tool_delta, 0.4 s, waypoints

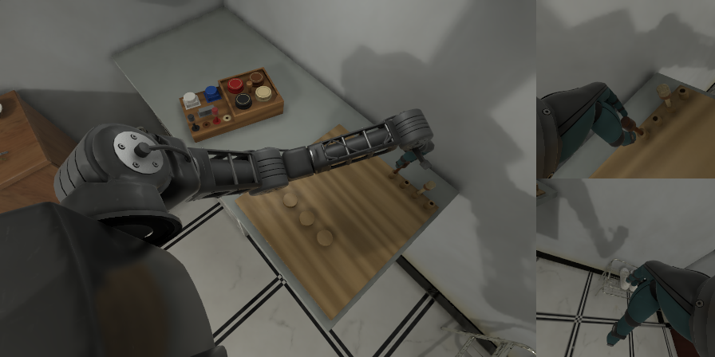R 342 574 -440, 0 100 0, 95 0 31, 96, tips 15 -12 123, 21 106 124, 4 106 125, -13 107 122. L 427 643 370, -2 100 -1, -91 -2 -42, 20, tips 15 -23 124, 15 -72 126, 6 -44 74, -10 -40 66. Base. Head 72 64. Camera 1502, 0 90 44, 100 0 0

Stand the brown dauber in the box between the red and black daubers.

R500500500t500500500i500500500m500500500r500500500 L501500502500500500496t500495500i500506500m500500501r500500500 B500500500 E499500
